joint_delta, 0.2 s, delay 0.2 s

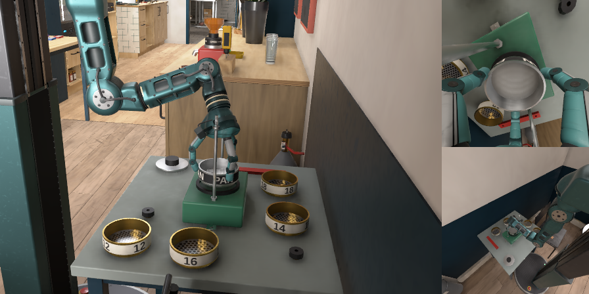R joints -9 -1 111 -36 -91 -121, 404 -16 113, 0 0 -100, -54 84 0, 99, tips 0 -58 153, 49 28 152, -51 29 153. Torso joints 752. Base. Camera 471 -1029 561, -6 93 -36, 100 8 4

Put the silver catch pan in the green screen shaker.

R501499492500507504485t500516499i479484497m522485497 T501 B500500500
